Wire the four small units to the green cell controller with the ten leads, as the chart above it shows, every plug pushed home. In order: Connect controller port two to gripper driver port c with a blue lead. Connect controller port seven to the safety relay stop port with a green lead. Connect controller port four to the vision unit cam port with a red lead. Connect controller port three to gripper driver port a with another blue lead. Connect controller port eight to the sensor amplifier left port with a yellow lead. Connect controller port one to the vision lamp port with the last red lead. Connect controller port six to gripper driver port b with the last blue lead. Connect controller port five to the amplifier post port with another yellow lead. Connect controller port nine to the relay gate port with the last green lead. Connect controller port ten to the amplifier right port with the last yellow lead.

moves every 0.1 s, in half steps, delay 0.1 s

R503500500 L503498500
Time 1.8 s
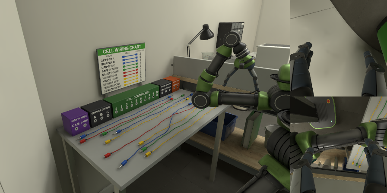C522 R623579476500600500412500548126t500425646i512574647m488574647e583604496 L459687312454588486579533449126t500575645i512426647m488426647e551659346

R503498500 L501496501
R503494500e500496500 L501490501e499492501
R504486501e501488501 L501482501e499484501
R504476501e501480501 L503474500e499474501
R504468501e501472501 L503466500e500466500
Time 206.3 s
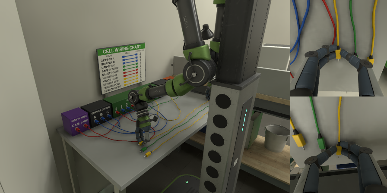C522 R629645587499600508426493567007t500488644i512512646m488512646e604551518 L498645451492600503552507415006t500511643i512488646m488488646e554546422

R497494500 L500494503t500490496
R496488499 L501490504
R497484497t500508497i500493497m500492497 L503484503t500492497i500507497m500508497
R499480496t500505498i500495498m500494498 L504482501t500494498i500505498m500506498
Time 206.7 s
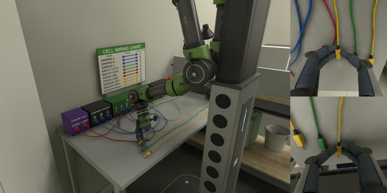C522 R628644588498600508426493567007t500488644i512512646m488512646e604551517 L498644451492600503552507415007t500512644i512488646m488488646e554546421

R497480494 L503480500
R499480496 L503480500t500494498
R496480496 L503480500
R497484497 L503484500
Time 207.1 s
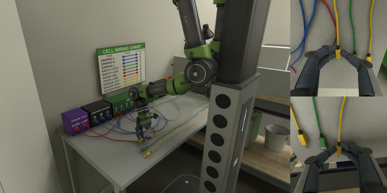C522 R628641587498600509426493567007t500488644i512512646m488512646e604551516 L498641452492600503552507415007t500512644i512487646m488488646e555545420

Lt500494498m500506498
Lm500505498
Lt500495498i500505498
hold
hold
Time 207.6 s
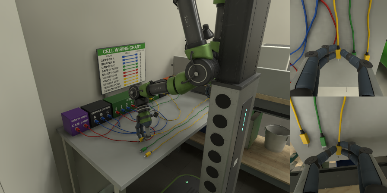C522 R628640587498600508426493567007t500488644i512512646m488512646e604551514 L498640452492600503552507415008t500512644i512487646m488488646e556545419

hold
hold
hold
L499500499
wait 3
R484486504500490500500 L497488517500510500500
R466474508500480500500 L489476535500518500500
R442464520501468501500 L473464565500530500500
R424462534501460501500 L459462584500534500500
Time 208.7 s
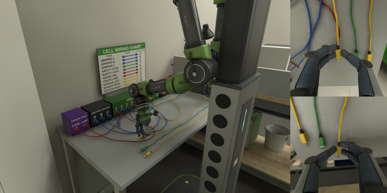C522 R625638588498600508422493562007t500488644i512512646m488512646e604551514 L497638455492600504547507412008t500512644i512487646m488488646e555545419

R410468554501454501500 L443468599501536499500
R403476572499452501500t500506498i500494498 L432476608503534500500
R398484584499452501500i500495498 L425484609503532500500
R397486589500452503500t500507498i500494498 L420488610501532501500
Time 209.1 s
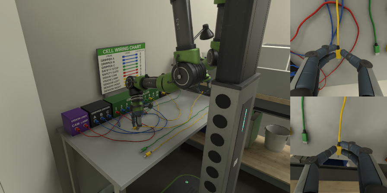C522 R611633596496600508409493542007t500488644i512512646m488512646e605551516 L488633470493600506530508405008t500512644i512487646m488488646e544548422

R397488586500452503500t500508497i500493497m500493497 L424488612500534500500
R400488577500450503500t500509496i500492497m500492497 L429488613500536500500
R404488568500450503500 L443488616501538499500
R410488554500450503500t500508497 L458490618503542500500
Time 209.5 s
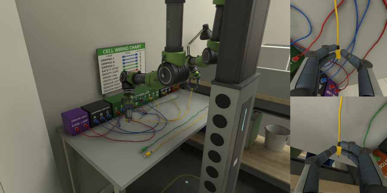C522 R594631610493600505402493516007t500488644i512512646m488512646e602551528 L476631488494600507511507401008t500512644i512487646m488488646e531551435

R416490540501452501500t500507498i500493498m500493498 L481490616503544500500
R422492525501452501500t500505499i500495498m500495498 L501492610503546500500
R428494511501452501500 L522494604503546500500
R434496497500450503500t500505498 L538496597503546500500
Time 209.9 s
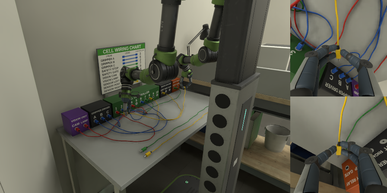C522 R581630616492600503401492489007t500487645i512512646m488512646e599550535 L473630507497600509487508401008t500512644i512487646m488488646e523551448

R439496483500450503500t500505498i500496498m500496499 L552496591503546500500
R444496471500450503500 L562498587503546500500
R445498464500452503500 L566498586503546500500
R448498461500452503500t500504499i500496499 L569500583503548500500
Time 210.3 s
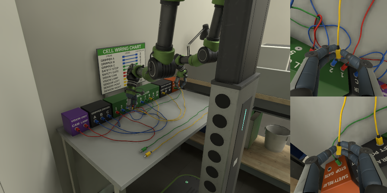C522 R571630614490600501408491463008t500487645i512513646m488512646e598550533 L481630522499599510463509408008t500512644i512487646m488488646e521550455

R448498461500452503500 L569498583503546500500
R448498461501452501500 L568500582501546499500t500494498i500504499
R451502464501454501500 L561502575501544499500
R457508470501456501500i500497499m500497499 L550508566501540499500
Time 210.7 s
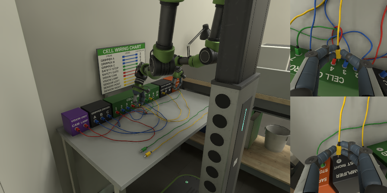C522 R562630608490599498421491440008t500487645i512512646m488512646e599551528 L492630535501599511441509420008t500512644i512487646m488488646e522548462

R466518480500462503500 L535518547501534499500
R475528488500468503500t500503499 L518526533503530500500t500495498
R483534497500474503500 L504534518503526500500
R489534503499478501500 L497534511503522500500
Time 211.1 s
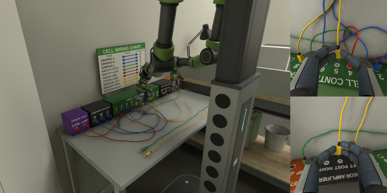C522 R557633605490599496435490425008t500487645i512513646m488512646e599551526 L497633543504599511427510433008t500512644i512487646m488488646e523547469

R494526503500484500500m500498499 L496526504
hold
Ri500498499 L499504499500502500500
R499498499
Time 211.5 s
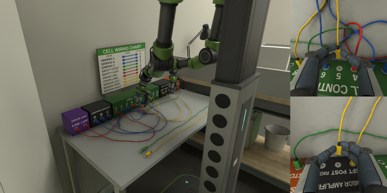C522 R556637606490599495441490420008t500487645i512513646m488513646e598551528 L497637545505599511422511439008t500512644i512487646m488488646e522546471

hold
Rt500504499i500496499m500496499
hold
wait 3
Rt500503499i500497499m500497500 L500496497
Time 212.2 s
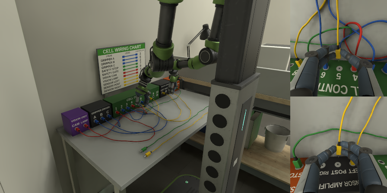C522 R556637606490599495442490420008t500487645i512513646m488512646e598551528 L497637545505599511422510439008t500512644i512487646m488488646e522546471

R501498496
Ri500498499m500498499
Rt500502499
R500498497
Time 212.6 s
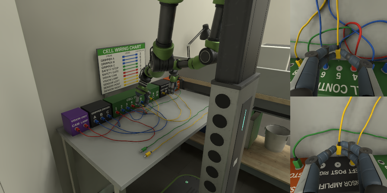C522 R556637606490599495442490420008t500487645i512513646m488512647e598551528 L497637545505599511422510439008t500512644i512487646m488488646e522546471

hold
hold
R496498504t500504498i500497499 L497498503
R491498508m500497499 L490498507
R487498513501500501500 L486498511
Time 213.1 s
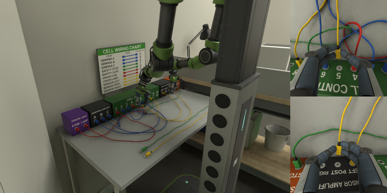C522 R556637606490599495442490420008t500487645i512513646m488513647e598551528 L496637545505599511422510439008t500512644i512487646m488488646e522546471

R483498514t500504499i500496499m500496499 L484498512
R484498512t500505499 L484498512
R484498512i500495498 L484498512
R486496514i500496498 L484498512
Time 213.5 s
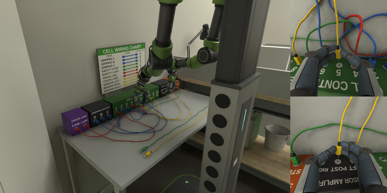C522 R553637608489599495442490419008t500487645i512513646m488512647e596550530 L494637547505599511422511439008t500512644i512487646m488488646e521545474

R484496515t500504499 L484498512
R486498514t500503499i500497499 L484498512
R483498514m500497499 L484498515i500505498m500504499
R483498514i500498499 L484500512
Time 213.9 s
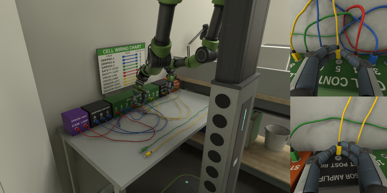C522 R550637611489599495442490419008t500487645i512513646m488512647e594550533 L491637550505599511422511439008t500512644i512487646m488488646e520543477

R484498512t500504498i500496499 L486498514t500494497i500506497m500505498
R483496517t500507497i500494498m500494498 L483498514t500489495i500510496m500510496
R481498518t500511495i500490496m500491496 L483498517t500487494i500512495m500512495
R478498518t500512494i500488495m500489495 L480498517t500484492i500514494m500514494
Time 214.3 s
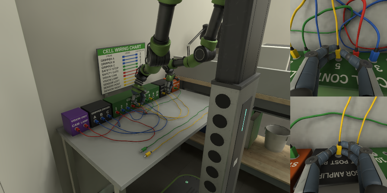C522 R549637613490599495442490420007t500488645i512513646m488513647e592549536 L489637551505599510422510439007t500511644i512487646m488487646e518541481

R477498519t500513494i500487495m500488495 L480498519t500483491i500516493m500516493
R478496518t500513494i500486494m500487495 L481496518
Rt500514494m500486495 L486498514i500517493m500517493
R483496514t500515493i500487495m500486494 Lt500483491i500518492
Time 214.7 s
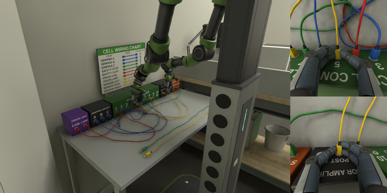C522 R548637614490599494442490420006t500489644i512513646m488512646e590548539 L488637552505599510421510439006t500510643i512487646m488487646e517539484

Lm500518492
hold
Li500517492
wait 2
R491496506501500501500t500507497i500493498m500493498 L494498506501500501500t500491496i500509497m500509497
R500498500t500501500i500499500m500499500 L501498499500500500500t500501500i500501500m500501500
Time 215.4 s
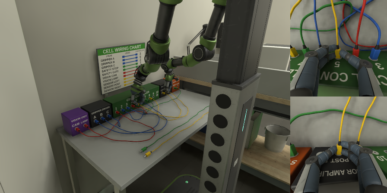C522 R548637614490599494442490419006t500489644i512513646m488512646e590548539 L488637552505599510421510439006t500510643i512487646m488487646e517539484

R501498499500500500500t500499500i500501500m500501500 L503498497t500502500i500499500m500499500
Rt500497500i500503500m500503500 Lt500502500i500497500m500497500
R499498499t500496500i500504500m500504500 L500500497t500503500i500496500m500496500
R503494494t500495500i500504500m500505500 L503496494
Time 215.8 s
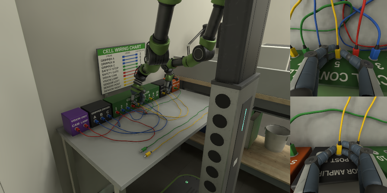C522 R547637614490599494442490419011t500487645i512516647m488514647e590548538 L488637552505599510421510439010t500512643i512484647m488485647e517540483

R514476483t500494501i500504500m500506500 L514476483
R526458472501504501500t500495501i500501500m500505500 L526458469500498500500
R545454460501514499500m500502500 L532454447500488500500t500503501i500499500m500499500
R556460452501526499500 L531462428500474500500t500504502m500499500
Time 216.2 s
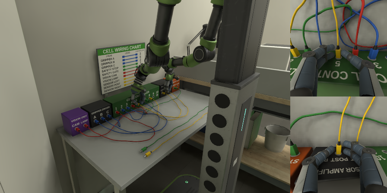C522 R549634613490599494442490419022t500481645i512520647m488520647e593549535 L490635551505599510421510439015t500515643i512482646m488482647e519542479

R565476449500536497500m500499500 L520478406499462501500t500504502i500499500m500499500
R567488452500544497500 L505490390497456500500t500503501m500499500
R567496455500548497500 L490498374497452500500
R569500456500550497500 L478500365497450500500t500502500
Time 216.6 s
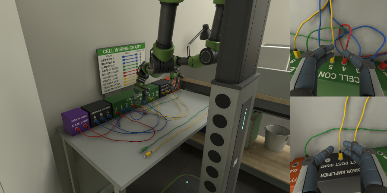C522 R558629605490599497429491430023t500480645i512519647m488520647e600551526 L493630538503599510433510427020t500519645i512481647m488481647e522548465

R569502456500550497500 L477502361497450500500
R570504455500550497500 L478504362497450500500
R570506455499550496500 L484506365497450500500
R570508455499550496500 L487508371496450501500
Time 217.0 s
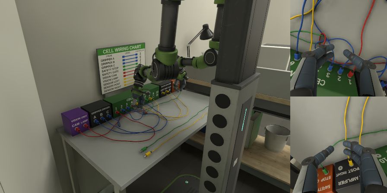C522 R569630599491600499413491452022t500480645i512519647m488519647e604551520 L490630517501600509455509411023t500521645i512481647m488481647e525551448

R569510456499550496500 L488510372494450500500
R569510456501550496500 L490510374494450500500
R569510456501550496500 L489510374496450501500
R570510455501550496500 L491510375496450501500
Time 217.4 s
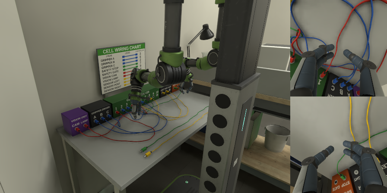C522 R580631592492600501403493478022t500480645i512519647m488519647e607551514 L487632497499600507481507402023t500521645i512481647m488481647e530551436

R569510453500550497500 L492510374496450501500
R569510453500550497500 L492510374497450500500
R569510456500548497500 L489510374496450501500
R570510455499548496500 L491510375496450501500
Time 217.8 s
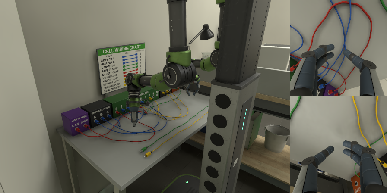C522 R591633585495600504400494505022t500480645i512519647m488519647e609550508 L486633477497600505508505400023t500521645i512481647m488481647e538550428

R569510456500548497500 L491510375496450501500
R569510453500550497500 L491510375496450501500
R569510456500550497500 L490510374496450501500
R569510456499550496500 L491510375496452501500
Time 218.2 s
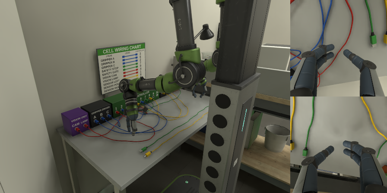C522 R602635578497600505405496532022t500480645i512519647m488519647e609550503 L484635457496600503535504406023t500521645i512481647m488481647e547548427

R567510457499548496500 L491510378496452501500
R563510459501546496500 L491510384496454501500
R554508464501540496500 L490508401496460501500
R542506471500532497500 L491506422496470501500
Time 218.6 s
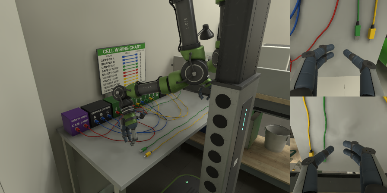C522 R613636571500600505417497556022t500480645i512519647m488519647e607549498 L483637438495600500559503419023t500521645i512481647m488481647e552548434

R526504483 L495504452496482501500
R513502490 L498502474
hold
hold
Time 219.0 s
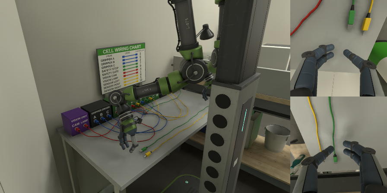C522 R618637568502600505426498567022t500480645i512519647m488519647e605549497 L482637428495600498569502428023t500521645i512481647m488481647e552548439

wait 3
R501500501
L499500501
hold
hold
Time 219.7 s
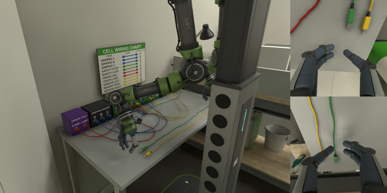C522 R618637568502600505426498567022t500480645i512519647m488519647e605549497 L481637428495600497569502428023t500521645i512481647m488481647e552548439

hold
hold
B499496500
B497484500
B494468500
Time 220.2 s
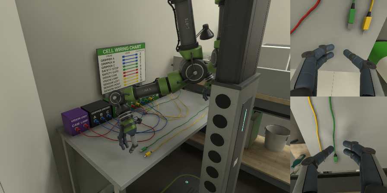C522 R619637568502600505426498567022t500480645i512519647m488519647e605549497 L481638428495600498569502428023t500521645i512481647m488481647e552548439

B493458499
B493458499
B494468499
B497484500
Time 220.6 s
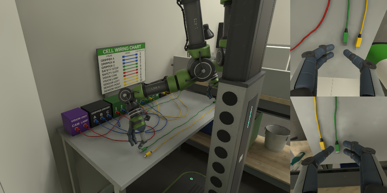C522 R631637577502600505426498567022t500480645i512519647m488519647e617549506 L494637437495600497569502428023t500521645i512481647m488481647e564548447

R490494490
hold
hold
hold
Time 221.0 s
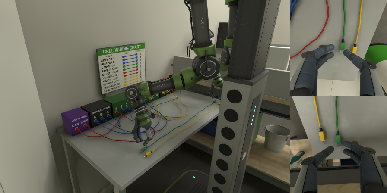C522 R634637579502600505426498567022t500480645i512519647m488519647e621548508 L497637439494600498569502428023t500521645i512481647m488481647e566548451

hold
hold
hold
hold
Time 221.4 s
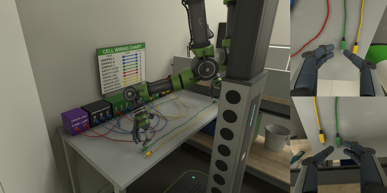C522 R634637579502600505426498567022t500480645i512519647m488519647e620549508 L497637439495600497569502428023t500521645i512481647m488481647e567548450

hold
hold
hold
hold
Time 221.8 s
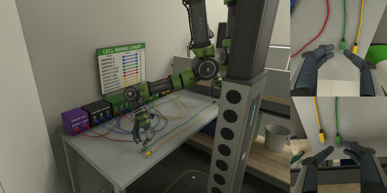C522 R634637579502600505426498567022t500480645i512519647m488519647e620549508 L496638439495600498569502428023t500521645i512481647m488481647e567548450

hold
hold
hold
hold
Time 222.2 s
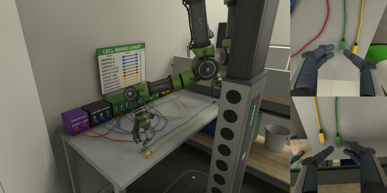C522 R634637579502600505426498567022t500480645i512519647m488519647e620549508 L497637439495600497569502428023t500521645i512481647m488481647e567548450

hold
hold
hold
hold
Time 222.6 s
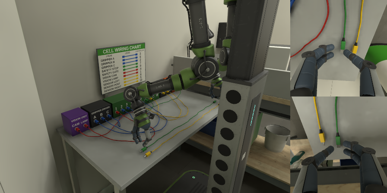C522 R634637579502600505426498567022t500480645i512519647m488519647e620549508 L497637439495600497569502428023t500521645i512481647m488481647e567548450

R499506496501500501500 L504504501501500501500
R494510491503500503500 L507510502503498503500
R490516487504500504500 L510514502504498504500
R490516487504498504500 L513516502504496504500
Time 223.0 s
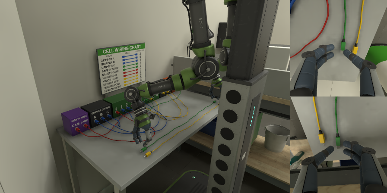C522 R634638578501600506426497567022t500480645i512519647m488519647e620549508 L497638440494600498569503428023t500521645i512481647m488481647e567548450

R490518487504498504500 L517518497504496504500
R493520490 L520520495
R494522491503500503500 L518522493504498501500
R497522494 L511522495
